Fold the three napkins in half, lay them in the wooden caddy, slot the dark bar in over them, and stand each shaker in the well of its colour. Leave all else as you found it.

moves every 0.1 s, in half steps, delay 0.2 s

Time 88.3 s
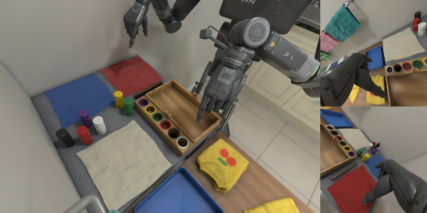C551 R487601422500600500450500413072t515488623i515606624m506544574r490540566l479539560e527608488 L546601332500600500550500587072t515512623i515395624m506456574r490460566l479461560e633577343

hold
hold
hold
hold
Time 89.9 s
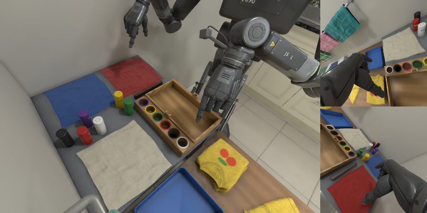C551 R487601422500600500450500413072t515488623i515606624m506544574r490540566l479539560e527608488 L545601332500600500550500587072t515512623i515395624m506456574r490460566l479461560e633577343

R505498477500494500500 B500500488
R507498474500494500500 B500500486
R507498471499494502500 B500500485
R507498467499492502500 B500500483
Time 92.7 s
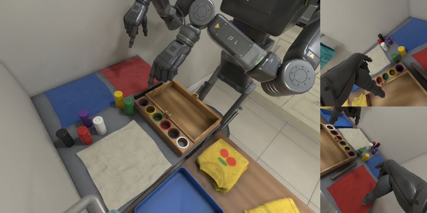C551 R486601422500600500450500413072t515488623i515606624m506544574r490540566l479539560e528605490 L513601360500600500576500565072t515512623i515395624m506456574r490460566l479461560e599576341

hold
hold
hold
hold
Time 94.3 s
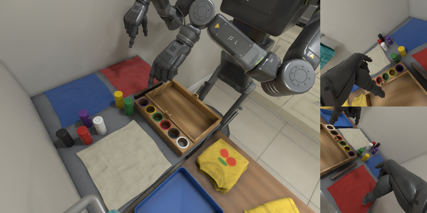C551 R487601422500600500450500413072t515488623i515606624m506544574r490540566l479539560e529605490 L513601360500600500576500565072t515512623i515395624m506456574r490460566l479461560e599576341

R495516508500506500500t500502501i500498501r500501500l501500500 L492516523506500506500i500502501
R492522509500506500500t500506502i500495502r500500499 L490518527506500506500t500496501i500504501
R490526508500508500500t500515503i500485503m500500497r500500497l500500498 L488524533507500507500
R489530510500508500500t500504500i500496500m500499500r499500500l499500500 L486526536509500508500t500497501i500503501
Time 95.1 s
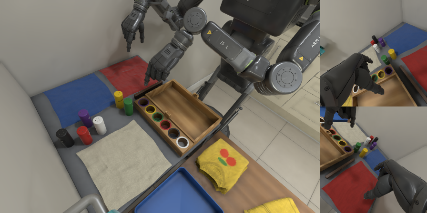C551 R482610425500600500443500418055t515499626i515595627m506543573r490540566l478539559e533607494 L508609371493599508576500565060t515505625i515403626m506456574r490460566l479461559e598582347

R483542515499512502500t500500499i500499500m500501500r500501500l501500500 L479536548512500510500t500502499i500499499r500500501
R484542514499512502500t500502499i500498499m500500501r500500501 L479536551511500512500t500497499i500502499e496522528
R484540514500512500500m500500501r500500501l500500501 L480538549511500512500i500504500
R484540514500512500500t500504500i500498500 L480536549511500512500t500496500i500504500
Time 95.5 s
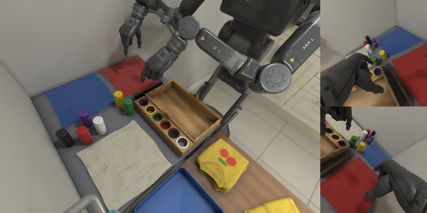C551 R478619428500600500436500423053t515500625i515593626m506544574r490540566l479539559e537609497 L503616382487598517576499565055t515502625i515407626m506456574r490460566l479461560e598588353

R483538515502512501500t500506500i500495500 L481536548511500509500t500496500i500505500
R484536514501510503500i500495500 L483532546511500509500t500496500i500504500
R485534512499510502500t500505500i500496500 L483530541511500509500t500496500i500505500
R488530511500510500500t500505500i500495500 L485528538509500508500t500496500i500505500e494504517
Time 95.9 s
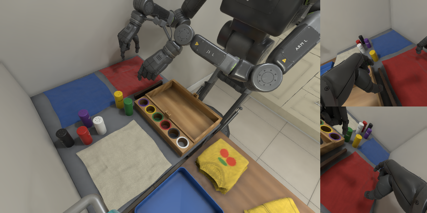C551 R474627431500600500430500429047t515504624i515589626m506544574r490540566l478539560e541610498 L498624392480595524576500565047t515497625i515413625m506456574r490460566l478461560e597592359

R491528511500508500500i500495500 L488526533507500507500t500496500e490492505
R492524509500506500500t500504500i500495500 L489520529507500507500t500496500i500503500e487486499
R491520506500506500500t499504500i499496500 L489518524506500506500t500497500e488490500
R494514506t500507500i500492500m500500499r500500499l500500499 L493512519504500505500t500497500e491494504
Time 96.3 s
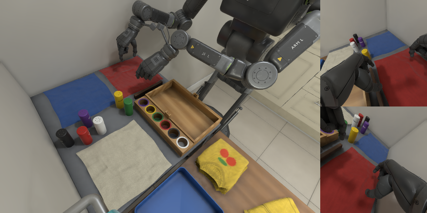C551 R472634434500600500426500433039t515510624i516583625m506544574r490540566l478539560e543611498 L495630399475592530576500565040t515492625i515418625m506456574r490460566l478461560e596593363

R498506503501504503500t499500500i500499500m500499500l501500500 L498506511t500496500e495498504
Rt500505500i500495500 L501500503502500501500t500494500i500507500m500500499r500500499l500500499e497498501
R503498499t500499500i500503500 Lt500499500i500501500m500501500r499500500
Li500499500r499500500
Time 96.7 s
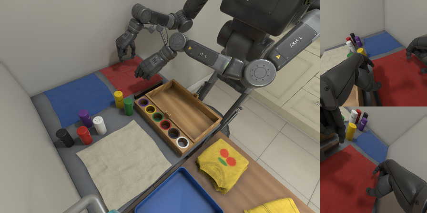C551 R470637435500600500424500435032t515514624i515578626m506543574r490540566l479539559e545612498 L493632403473591532576500565035t515488625i515419625m506456574r490460566l478461560e594592363

Rm500501500 L503498499t500501500r500500501
Lr501500500l501500500
Lm500499500
R503496499 L504496500
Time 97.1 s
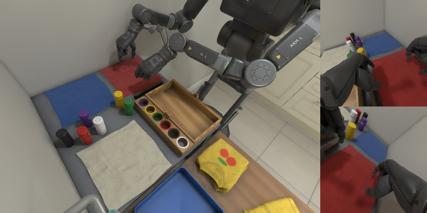C551 R470637435500600500424500435033t515514624i515580626m506543574r490540566l479539559e545612498 L493632403473591532576500565033t515487625i515420626m506457574r490460566l478461559e594592363

hold
hold
R503496499
hold
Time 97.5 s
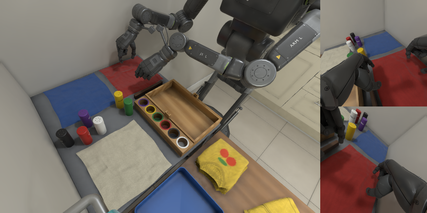C551 R470637435500600500424500435033t515514624i515580626m506544574r490540566l479539559e545612498 L493632403473591532576500565033t515487625i515420626m506456574r491460566l479461559e594592363

hold
hold
hold
hold
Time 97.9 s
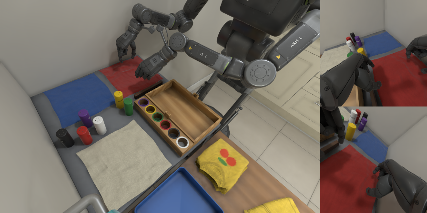C551 R470636435500600500424500435033t515514624i515580626m506544574r490540566l479539559e545612498 L493632403473591532576500565033t515487625i515420626m506456574r491460566l479461559e594592363

hold
hold
hold
hold
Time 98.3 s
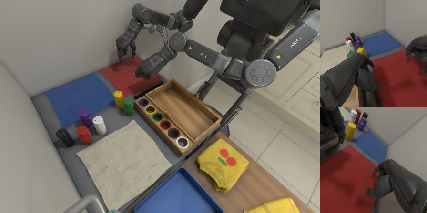C551 R470636435500600500424500435033t515514624i515580626m506544574r490540566l479539559e545612498 L493632403473591532576500565033t515487625i515420626m506456574r491460566l479461559e594592363

hold
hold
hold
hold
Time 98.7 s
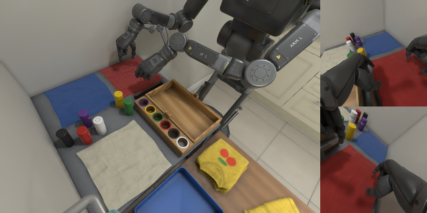C551 R470636435500600500424500435033t515514624i515580626m506544574r490540566l479539559e545612498 L493632403473591532576500565033t515487625i515420626m506456574r491460566l479461559e594592363

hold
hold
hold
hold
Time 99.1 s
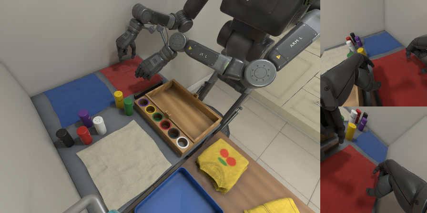C551 R470636435500600500424500435033t515514624i515580626m506544574r490540566l479539559e545612498 L493632403473591532576500565033t515487625i515420626m506456574r491460566l479461559e594592363

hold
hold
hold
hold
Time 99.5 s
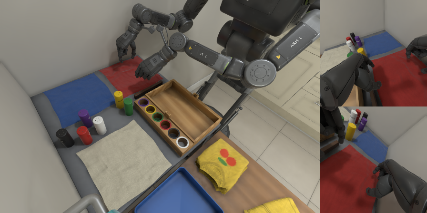C551 R470636435500600500424500435033t515514624i515580626m506544574r490540566l479539559e545612498 L493632403473591532576500565033t515487625i515420626m506456574r491460566l479461559e594592363

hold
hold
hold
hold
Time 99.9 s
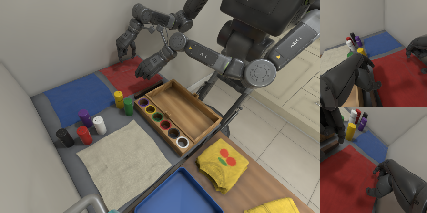C551 R470636435500600500424500435033t515514624i515580626m506544574r490540566l479539559e545612498 L493632403473591532576500565033t515487625i515420626m506456574r491460566l479461559e594592363

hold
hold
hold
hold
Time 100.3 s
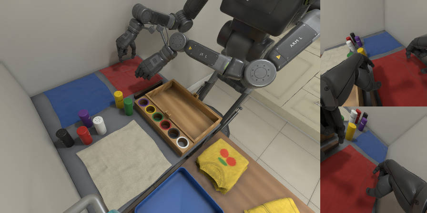C551 R470636435500600500424500435033t515514624i515580626m506544574r490540566l479539559e545612498 L493632403473591532576500565033t515487625i515420626m506456574r491460566l479461559e594592363

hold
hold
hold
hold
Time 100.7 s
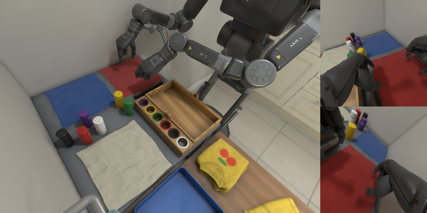C551 R470636435500600500424500435033t515514624i515580626m506544574r490540566l479539559e545612498 L493632403473591532576500565033t515487625i515420626m506456574r491460566l479461559e594592363

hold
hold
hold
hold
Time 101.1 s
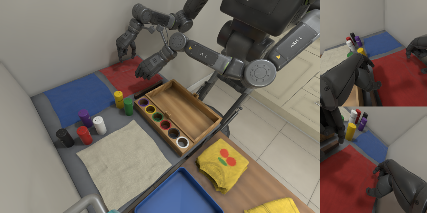C551 R470636435500600500424500435033t515514624i515580626m506544574r490540566l479539559e545612498 L493632403473591532576500565033t515487625i515420626m506456574r491460566l479461559e594592363

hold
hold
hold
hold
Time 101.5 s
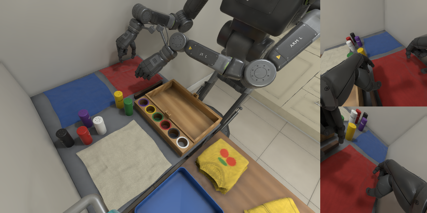C551 R470636435500600500424500435033t515514624i515580626m506544574r490540566l479539559e545612498 L493632403473591532576500565033t515487625i515420626m506456574r491460566l479461559e594592363

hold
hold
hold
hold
